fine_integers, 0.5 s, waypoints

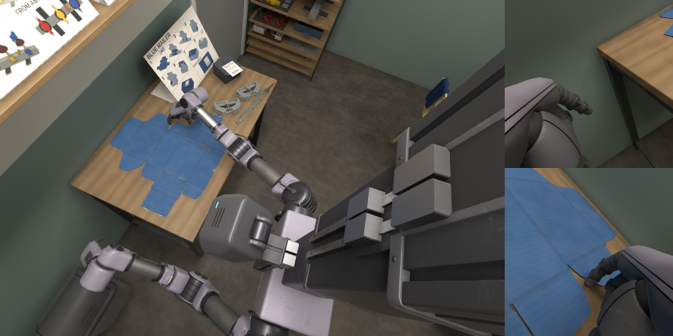R 665 -541 834, 2 0 -100, 96 27 2, 55, tips 14 -2 124, 25 93 125, 5 44 74, -11 40 67, -27 38 60. L 645 111 890, -5 -22 -97, -98 20 0, 65, tips 15 8 124, 25 -101 126, 5 -43 74, -11 -40 66, -27 -37 59. Base. Camera 190 100 1940, 4 -43 -90, -95 -30 10
66515,-54135,83371,18834,24972,158,5496,1377,-166,12394,2471,9297,12548,500,4363,7404,-1129,4006,6658,-2702,3757,6006,64489,11092,88997,18758,-22855,2095,6516,1451,794,12408,2548,-10125,12583,500,-4318,7450,-1130,-4003,6597,-2700,-3737,5932,0,0,0

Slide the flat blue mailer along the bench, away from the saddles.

65591,-48689,83068,18371,25418,261,5307,1649,85,12507,2522,9313,12547,500,4360,7336,-1127,4077,6611,-2694,3754,5972,64461,11149,88980,18763,-22858,2092,6444,1486,772,12421,2540,-10135,12581,500,-4319,7460,-1134,-4002,6606,-2702,-3736,5908,13,23,1
